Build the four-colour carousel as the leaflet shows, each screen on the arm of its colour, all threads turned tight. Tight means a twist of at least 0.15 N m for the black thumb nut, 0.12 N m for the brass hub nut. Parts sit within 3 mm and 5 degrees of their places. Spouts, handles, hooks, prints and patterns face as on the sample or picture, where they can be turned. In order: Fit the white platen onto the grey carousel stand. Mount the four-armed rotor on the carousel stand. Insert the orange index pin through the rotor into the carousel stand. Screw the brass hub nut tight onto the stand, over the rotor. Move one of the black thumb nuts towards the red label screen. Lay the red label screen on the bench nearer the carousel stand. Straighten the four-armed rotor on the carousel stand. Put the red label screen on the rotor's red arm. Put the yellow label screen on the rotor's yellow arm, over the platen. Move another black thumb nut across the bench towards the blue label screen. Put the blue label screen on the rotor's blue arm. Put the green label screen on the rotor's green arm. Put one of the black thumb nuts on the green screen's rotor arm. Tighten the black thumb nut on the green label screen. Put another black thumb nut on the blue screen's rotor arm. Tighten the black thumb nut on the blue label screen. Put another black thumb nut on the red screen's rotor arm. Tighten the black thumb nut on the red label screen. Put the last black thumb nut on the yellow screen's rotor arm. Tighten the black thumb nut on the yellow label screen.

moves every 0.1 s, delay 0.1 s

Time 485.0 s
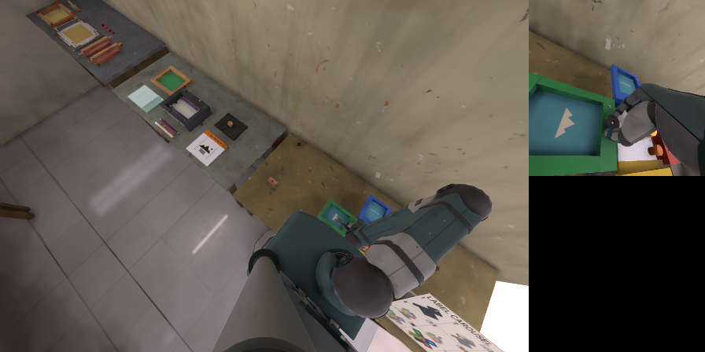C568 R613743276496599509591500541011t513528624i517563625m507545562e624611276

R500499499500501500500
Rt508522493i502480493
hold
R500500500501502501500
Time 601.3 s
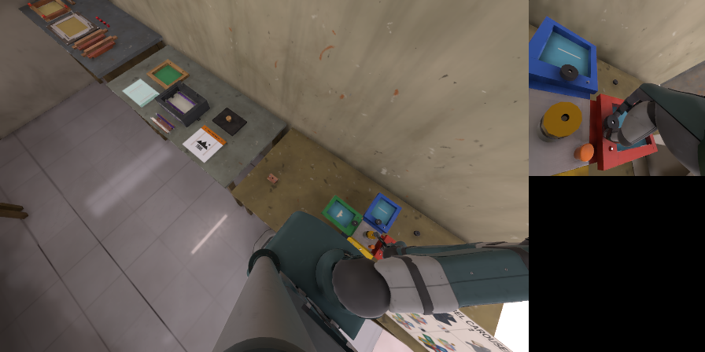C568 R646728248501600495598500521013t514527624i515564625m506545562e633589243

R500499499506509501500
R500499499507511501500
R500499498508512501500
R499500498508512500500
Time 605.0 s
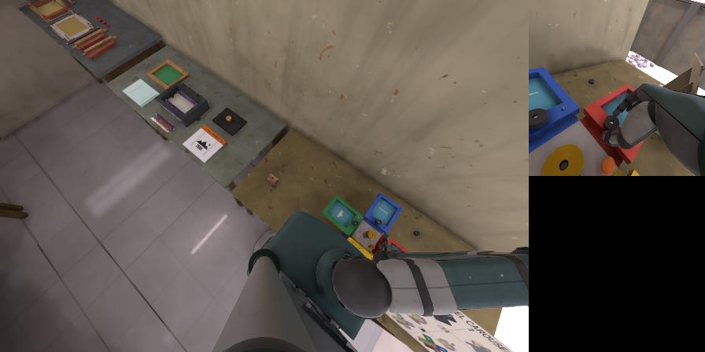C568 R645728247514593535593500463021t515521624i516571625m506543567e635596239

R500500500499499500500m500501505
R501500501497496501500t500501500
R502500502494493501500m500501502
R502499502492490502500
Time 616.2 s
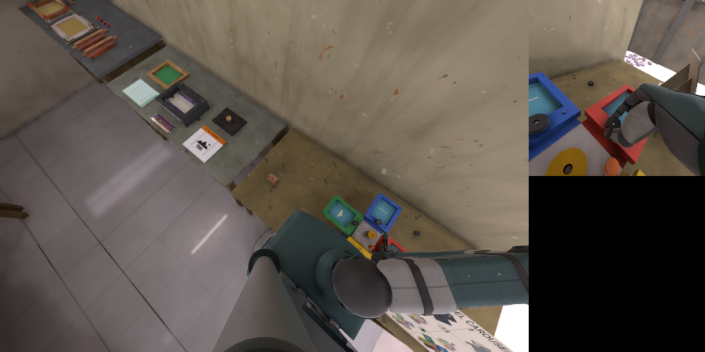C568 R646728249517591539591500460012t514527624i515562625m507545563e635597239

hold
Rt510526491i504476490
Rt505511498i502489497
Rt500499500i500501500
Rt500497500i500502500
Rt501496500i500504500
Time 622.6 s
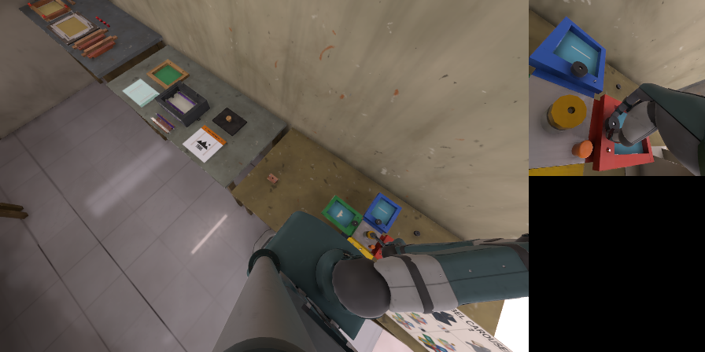C568 R646728249504599489595499531011t510528624i517563625m506545563e633589245

R501499497508513502500
R501499497507510501500
R501499497505507501500t515524493i501481493
R501499498502504501500t517525492
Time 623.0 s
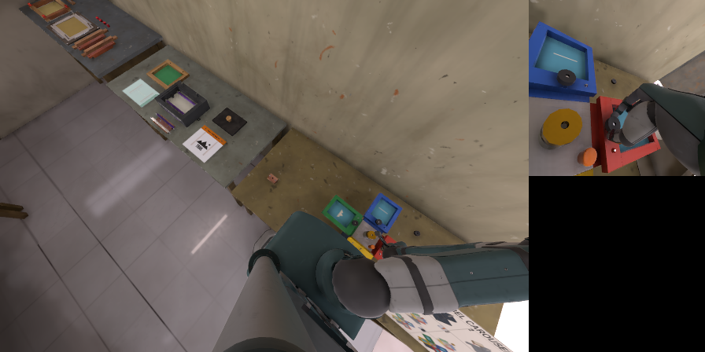C568 R646728249500600502599499512011t507528624i518562625m506545563e633589243

R501499498501502500500
hold
Rt519525492i502482493
hold
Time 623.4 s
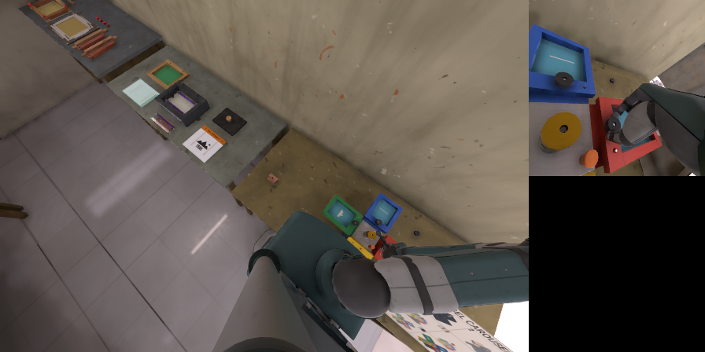C568 R646728249500600503599500510011t507527624i517562625m506545563e633589243

R501499499498498500500
R501499499496495500500
R500499499495493500500
R500499500495493499500
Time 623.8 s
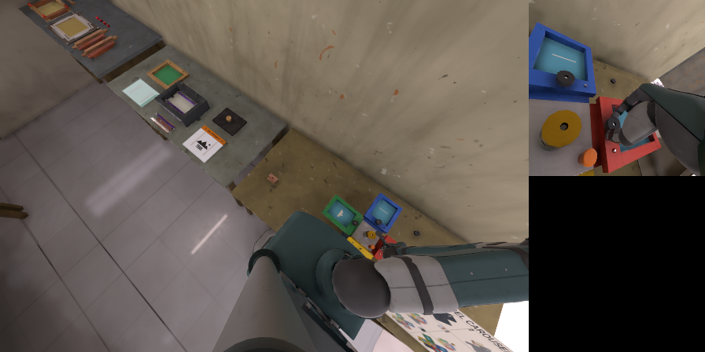C568 R646728249500600500599500514012t510527624i517562625m506545563e633589243

R500499500495493499500
R500499500495493499500t513522493i501484494
R500500500496495499500t505509498i500493498
Rt499500500i501501500
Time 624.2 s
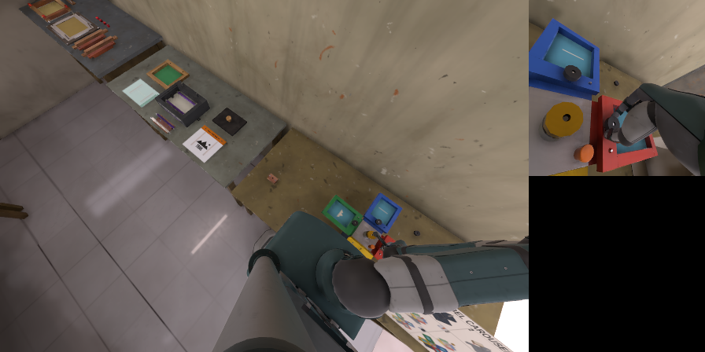C568 R646728249502600493597500525012t512527625i516562625m506545563e633588244

Rt499497500i501503500
Rt500496500i501505500
Rt503493499i500509500m500499504
Rt504495499i499508500m500498507
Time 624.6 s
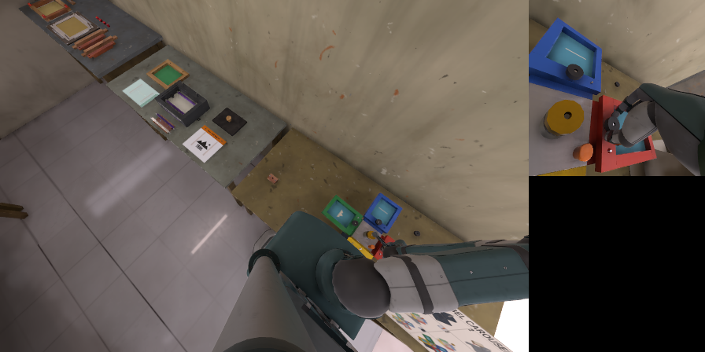C568 R646728249502600492596500527017t510524625i517565625m506545563e633588244

Rt504498500i499505500m500498508
Rm500500506
Rt501501500i499500500m500501505
hold
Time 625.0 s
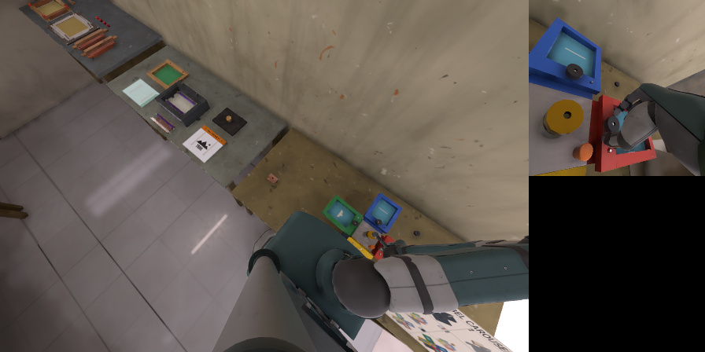C568 R646728249502600492596500527023t514519624i516573625m506543571e633588244

Rt500501500
hold
R500499500t500497500i500504500
R500491500
R501482500
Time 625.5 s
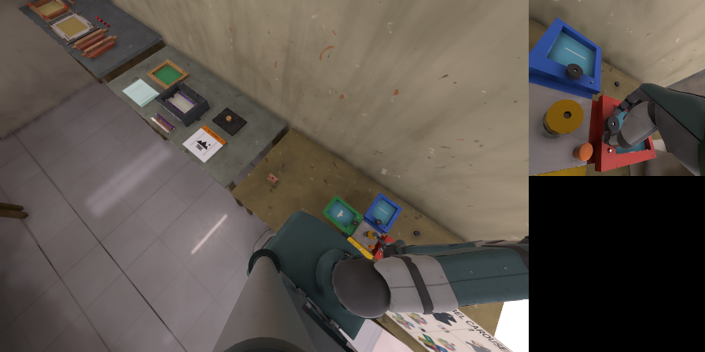C568 R646728249502600492596500527024t515520624i515573625m506544574e633588244

R508478502500499496500
R518479504500498491500
R527484507500496487500
R534490509499495484500
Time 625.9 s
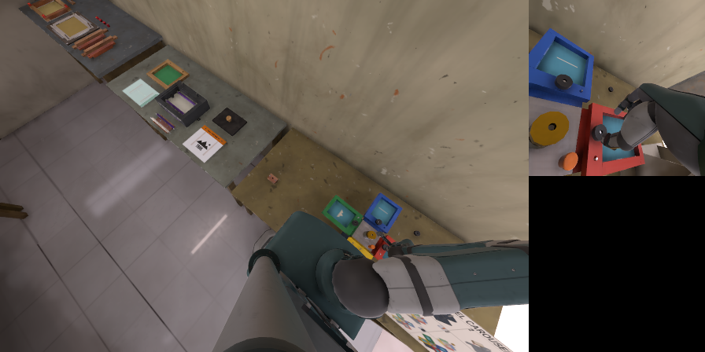C568 R650720250509599492596494528028t515517624i515577625m506544574e631581244

R540496510498495483500
R545499511498495484500
R548500512497495488500
R549501513496495492500
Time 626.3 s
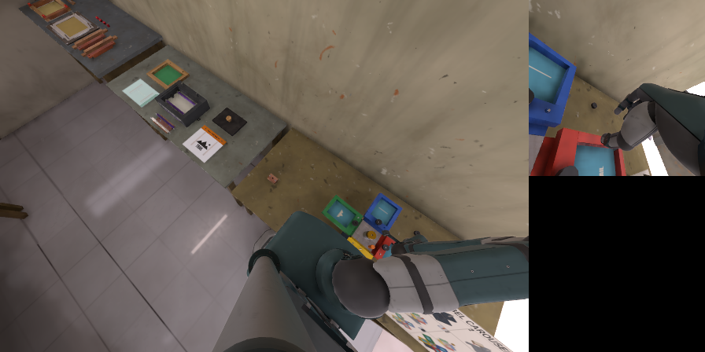C568 R668717254532594491589473536028t515517624i515577625m506544574e632586246

R549500513495495498500
R551500514494495503500
R551504514494495508500
R549510514493496512500
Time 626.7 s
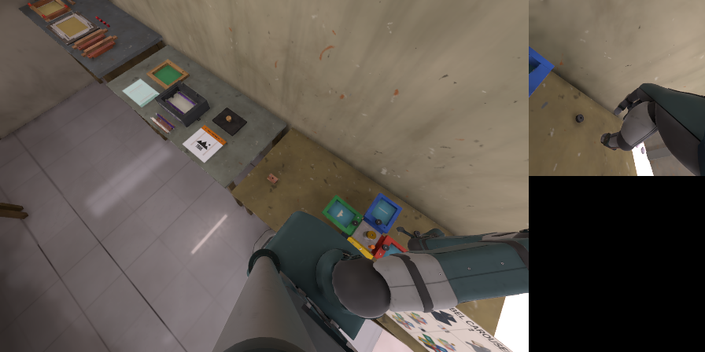C568 R689717259537592487585472544028t515517624i515577625m506544574e632589247

R542521512494496513500
R535533510494496512500
R526542508496497509500
R519547506497498507500
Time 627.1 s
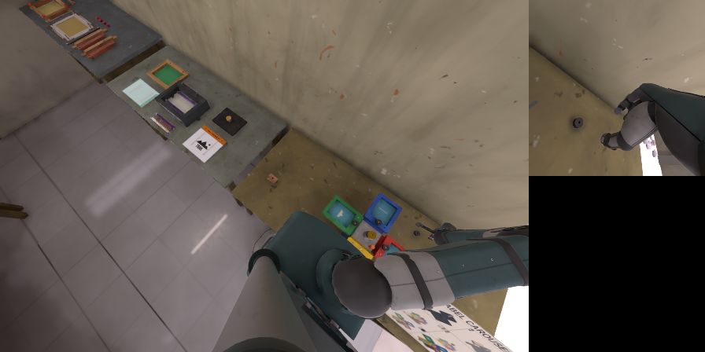C568 R707726264521596479586492551028t515517624i515577625m506544574e634599249

R510545504498499504500
R504540502
R500530501500500500500
R499521500
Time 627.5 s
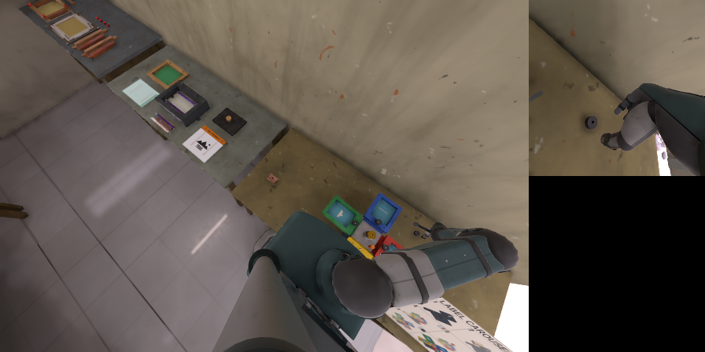C568 R713745266514596477585500553028t515517624i515577625m506544574e634620249

R499511500
hold
hold
R503506503t501503500i500497500
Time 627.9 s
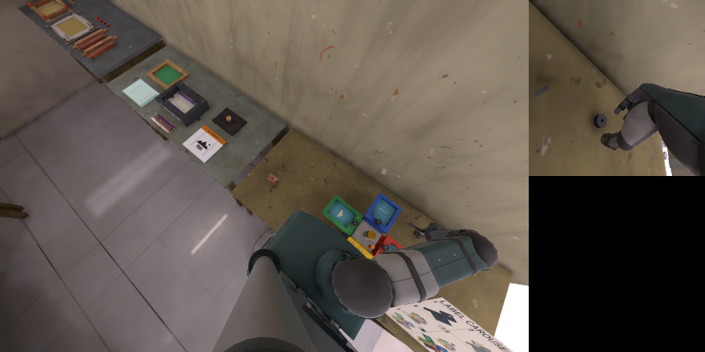C568 R712751266514596477585500553028t515517624i515577625m506544574e634626249

R506512506500499499500t501504500
R505515505t501509499i501493499m500500498
R503514502t500502500i500498500m499500500
R500513501t500507499i500493499m500500498
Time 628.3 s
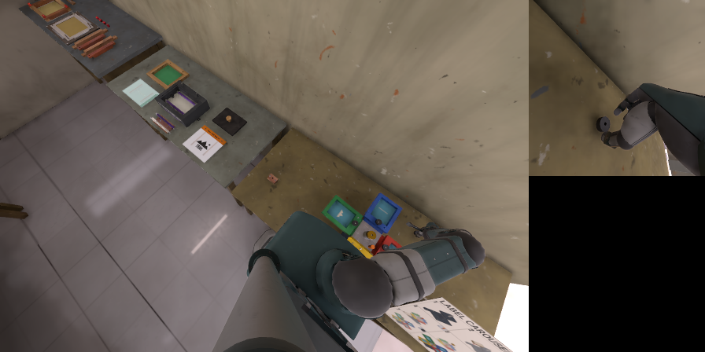C568 R714755267515596477584500554022t515521624i515573625m506544574e632633249

R499511500t500497501i500502501m500500501
R500507500i500502501
hold
Rm500500501
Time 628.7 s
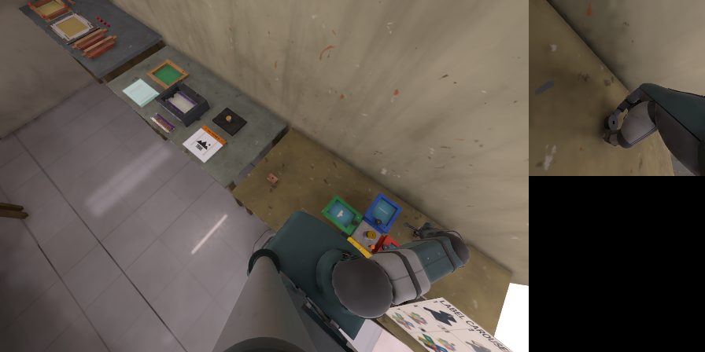C568 R714760267515596477584500554020t515523624i516572625m506544573e630639249

Rt500506500i500494500
Rt500506500
Ri500494500
Rt500505500i500494500
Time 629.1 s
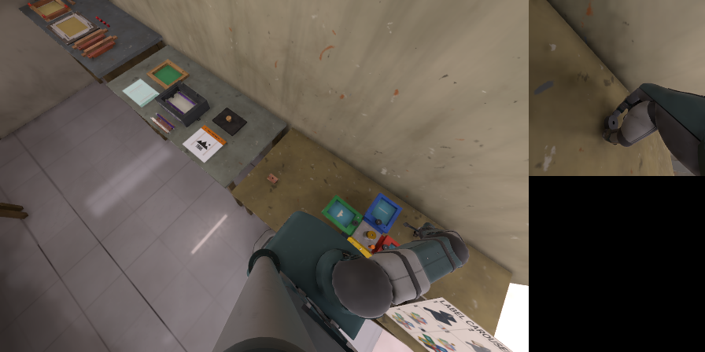C568 R714760267515596477584500554015t515526625i516568626m506543574e630640249

Rt500504500i500494500
Rt500500499i500498499
Rt500506498i500493498m500500499
Rt501513496i502488496m500500497
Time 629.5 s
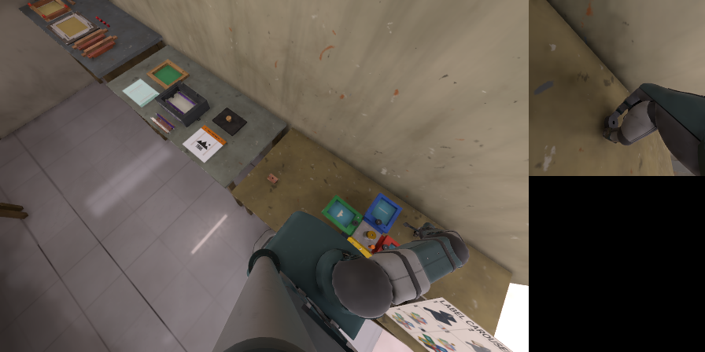C568 R714760267515596477584500554013t515526625i515566626m506544574e630640249

Rt501517495i502485495
Rt501516496m500500497
Ri502485495m500500497
Rm500500497
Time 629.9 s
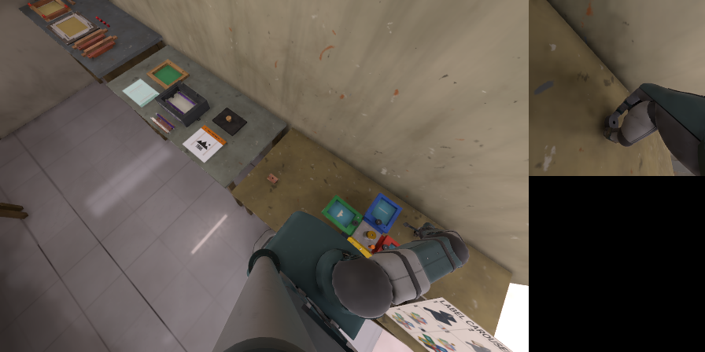C568 R714760267515596477584500554011t515528624i515564625m506544571e630640249

Rm500500497
hold
Rm500500497
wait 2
R501500500m500500497
hold
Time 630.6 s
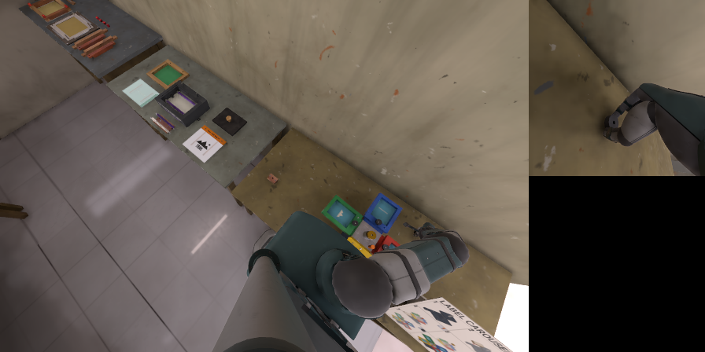C568 R715760267515596477584500554011t515528624i516564625m507544566e630640249

hold
Ri502486496m500501499
R500497500
R500491500e500491500
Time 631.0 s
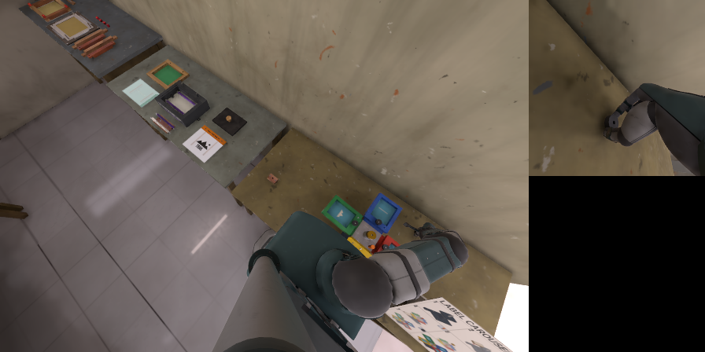C568 R715760267515596477584500554011t515528624i516564625m507544563e630640249

R500483500e500483500
R500476500e501476500
R499475500e502473500
R500476500e501475500
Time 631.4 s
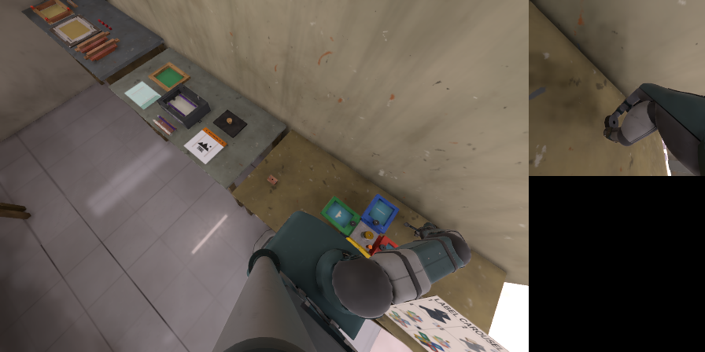C568 R715758267515596477584499554011t515528624i515565625m507545563e630640249

R500482500e499483500
R500489500e497492499
hold
R500500500
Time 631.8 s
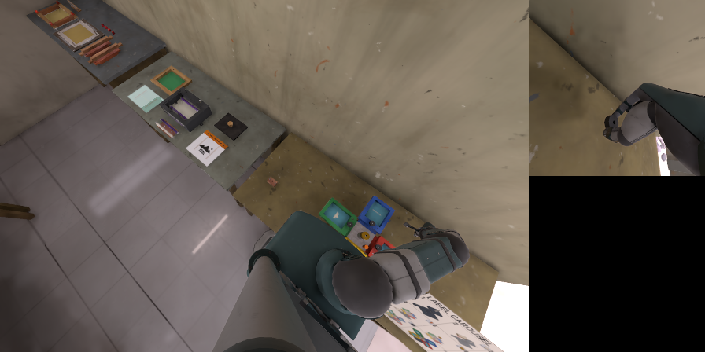C568 R715760267515596477584500554011t515528624i515565625m507545563e630640249

hold
hold
R499498500
R492494498
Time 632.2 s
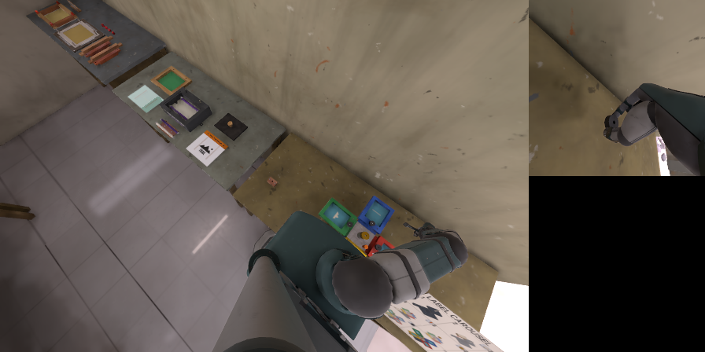C568 R715760267515596477584500554011t515528624i515565625m507545563e630640249

R483489497
R473481495
R465476493
R460473492
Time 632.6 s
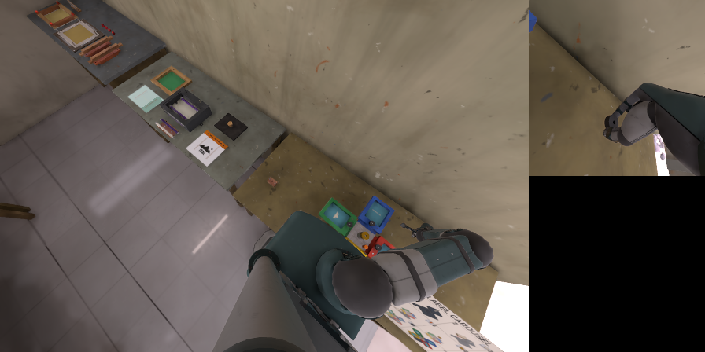C568 R706754266516596477584499554011t515528624i515565625m507545563e633628249

R458472491
R456472491
R455473491
R455475490
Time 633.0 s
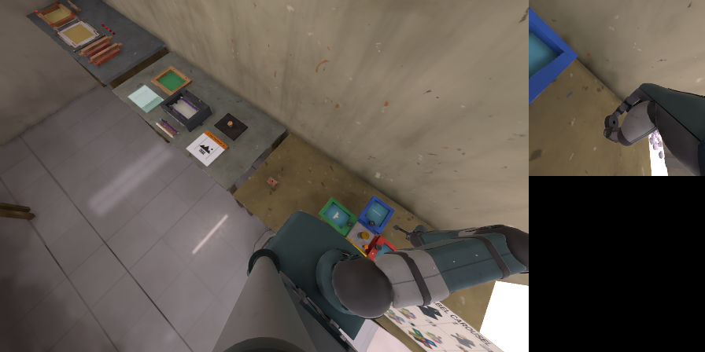C568 R688742262516596477584499554011t515528624i515565625m507545563e635608250

R454477490
R453480490500500501500
R452483490
R451486489
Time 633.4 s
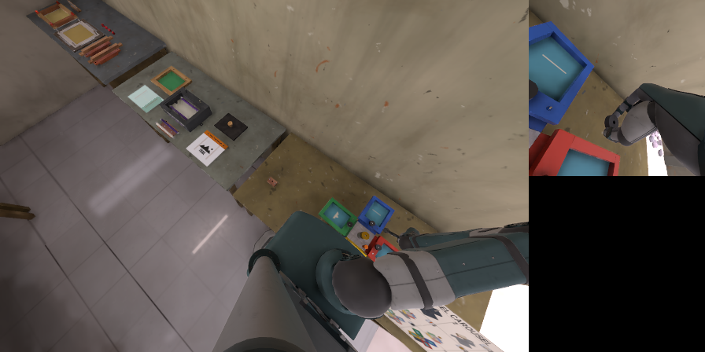C568 R668732258516596477584499554011t515528624i515565625m507545563e633594250

R450489489
R449494489
R449499489499499501500
R449501489
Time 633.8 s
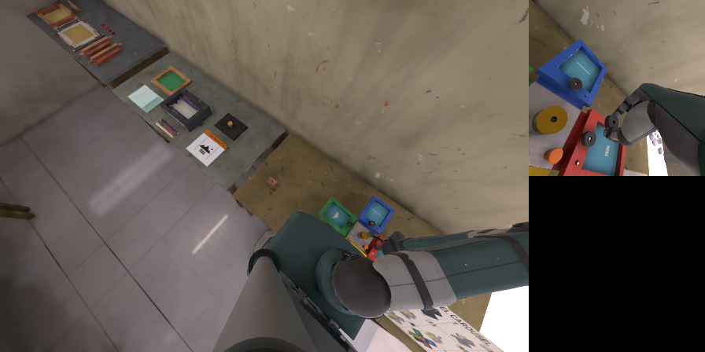C568 R646728253515596478584499554011t515528624i515565625m507545563e632589250

R449501490
R450504490500500500500
R453508490
R464514493500499500500
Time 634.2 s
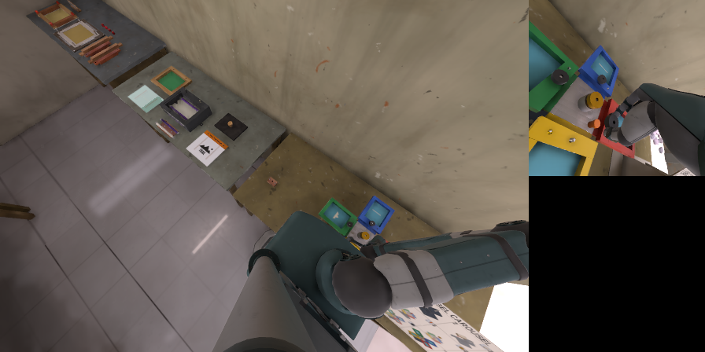C568 R624729249515596477583500555011t515528624i515565625m507545563e633597251

R476518496
R489518498
R496514500
R499508500
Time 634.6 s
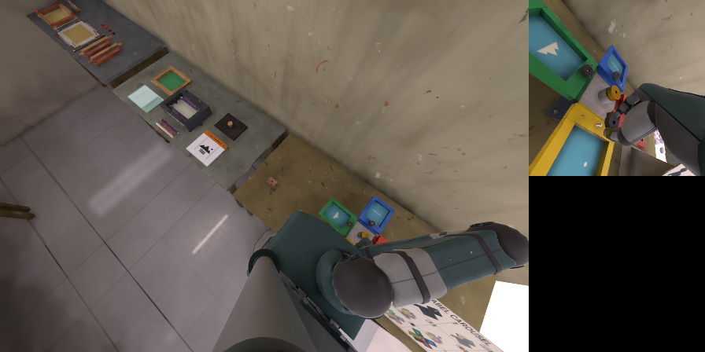C568 R615736247516596477583500556011t515528624i515565625m507545563e634611252

hold
hold
hold
R501501500
R501504500
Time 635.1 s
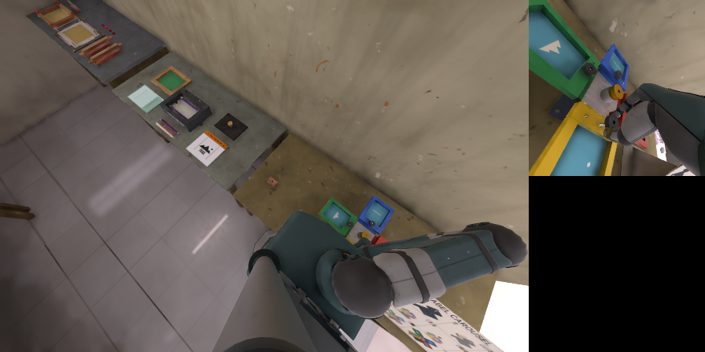C568 R615738247515596478583500556011t515528624i515565625m507545563e634613252

R500505500
R500506500
R500506500
R500505499
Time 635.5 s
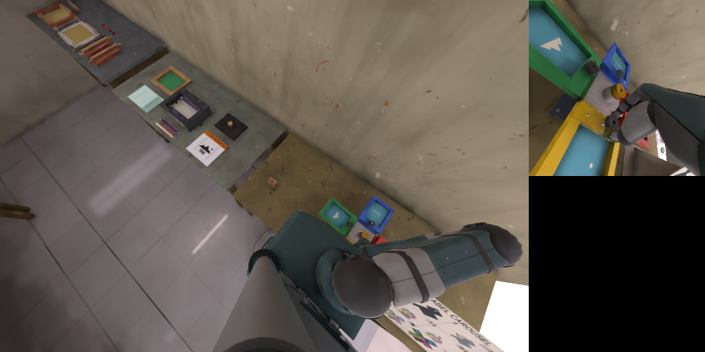C568 R615740247515596478583500556011t515528624i515565625m507545563e634615252

R500505499
R500505500
hold
hold
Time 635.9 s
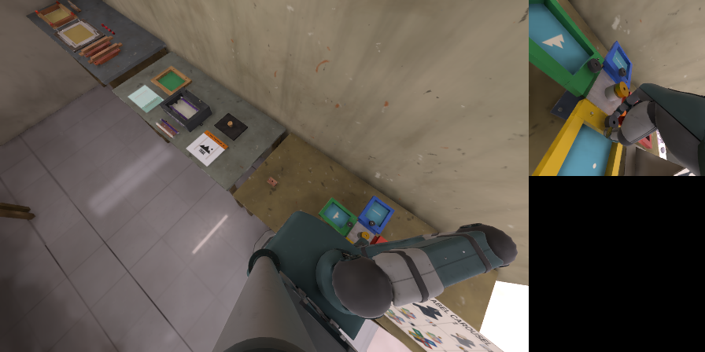C568 R615742247515596477583500556011t515528624i515565625m507545563e634617252

hold
R501500499t503515496
R502500499
R503499498500501500500
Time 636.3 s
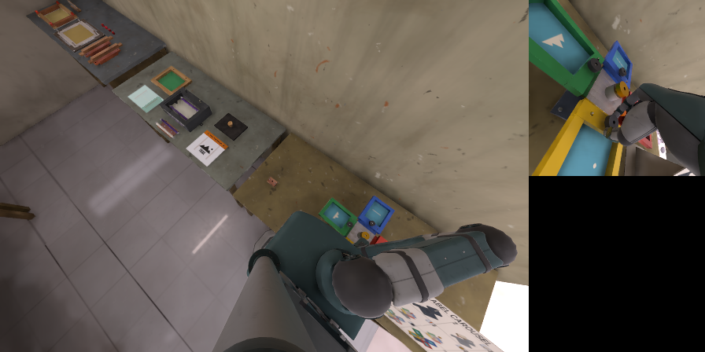C568 R615742247515596477583500556012t516528624i516564625m507545563e634617252

R504499498
R503499498500501500500
R503499498t500512497i501490497
R501499498497497500500t500504499i500497499
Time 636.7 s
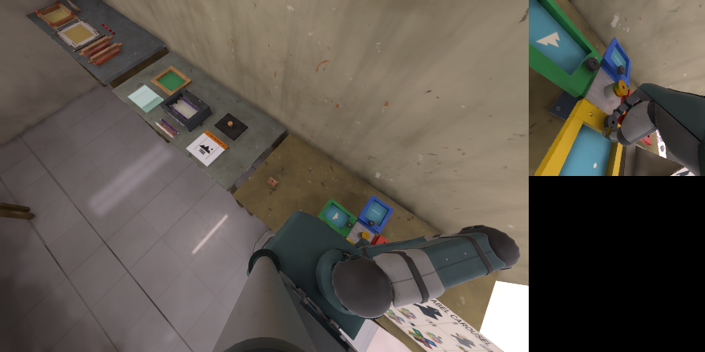C568 R616742246515596477584500555012t517528624i516564625m507545563e635617251

R499499498494492499500t500499500i500501500
R497499498493490498500t500497500i500503500
R497499498493490497500t499494500i500504500
R496500498493490497500t499489500i500511500m500499505
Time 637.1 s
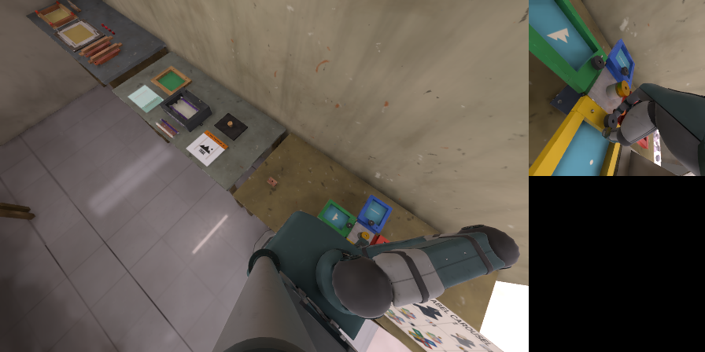C568 R616742245520594471577503563016t517526624i515568626m507545563e634617251

R496500498493490497500t499491500i500511499m500498507
R497500498493490496500t499494500i500510499m500499509
R497500498493491496500i500502500
R498500499496494497500m500501504
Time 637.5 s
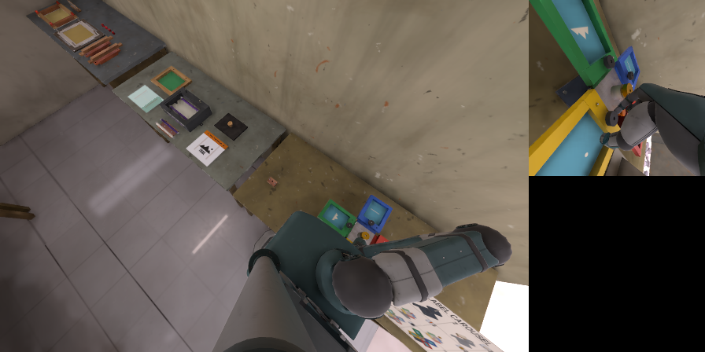C568 R615742244530589465567507574030t516517624i515580625m507543571e634619252

Ri500497500
Ri500498500m500500502
hold
R501500499
R504500496500502500500
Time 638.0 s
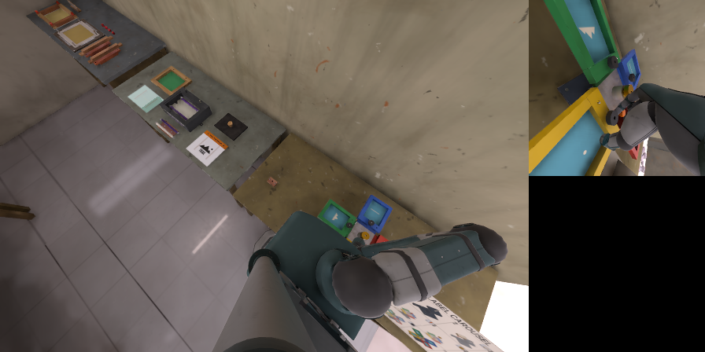C568 R615742244533587464565507576030t516516624i515577625m507543574e634621252

R507500494500503500500
R505500502500500500500
R501500511500496500500
R499500510500496500500
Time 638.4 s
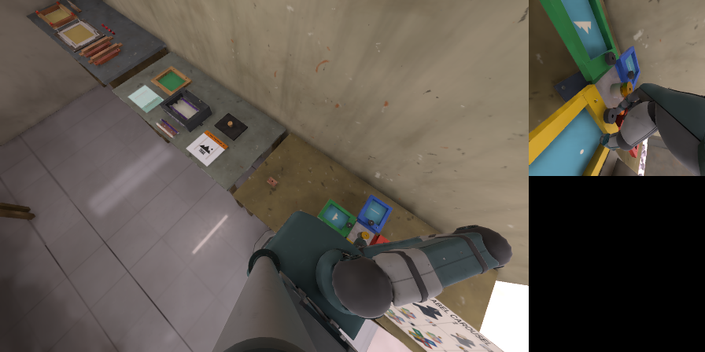C568 R617742244532587464565507575030t516516624i515577625m507543574e634620251

hold
R499500500
hold
hold
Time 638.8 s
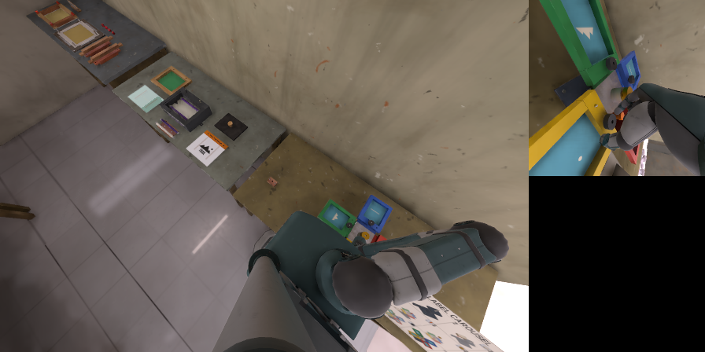C568 R616742246533587464563507577030t516516624i515577625m507543574e633619254

R500500501
hold
hold
hold
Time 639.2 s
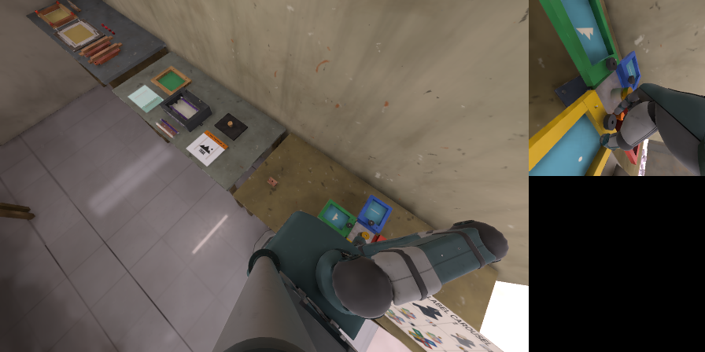C568 R617742246533587464563507577030t516516624i515577625m507543574e633619254

R488500501500498500500
R480500499
R497500490500504500500
R518500483500509500500
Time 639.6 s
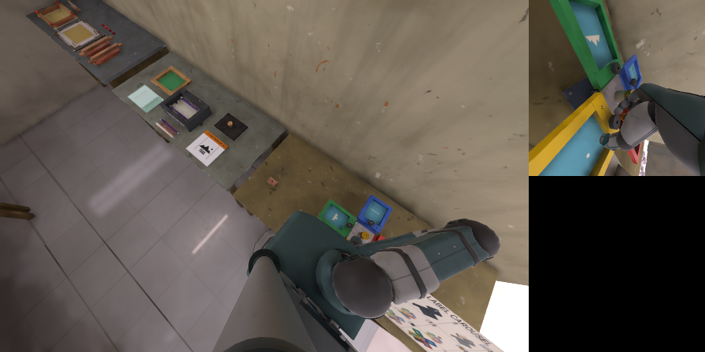C568 R612742245533587465562508578030t516516624i515577625m507543574e633622255

R517500495500504500500
R503500511500495500500
R486500514500493500500
R479500505500496500500
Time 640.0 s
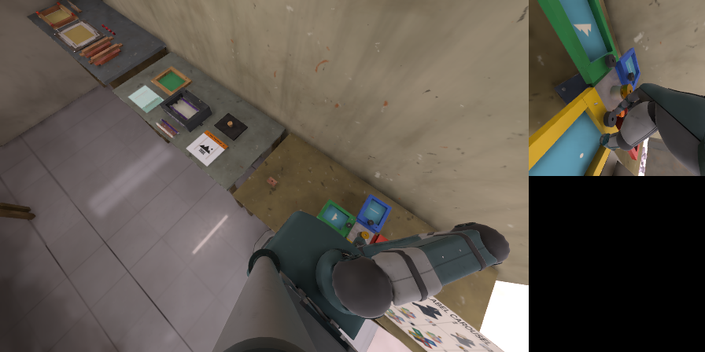C568 R616742246533587464563507577030t516516624i515577625m507543574e633620253

R498500490500504500500
R519500482500509500500
R517500495500503500500
R502500512500495500500
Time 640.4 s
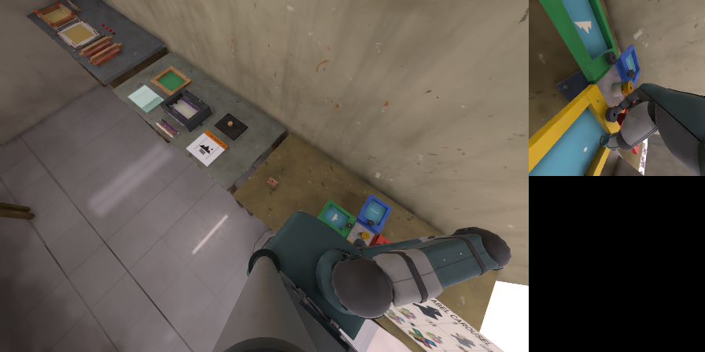C568 R616742242531587463568507573030t516516624i515578625m507543574e634621250

R486499515500493500500
R479500505
R498500489500504499500
R519500482500509499500
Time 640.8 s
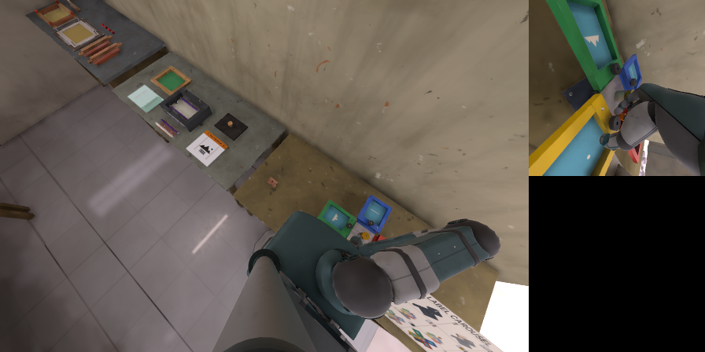C568 R612742245533587465563508578030t516516624i515577625m507543574e633622255

R517500496500503500500
R502500512500495501500
R486500514500493500500
R480500504
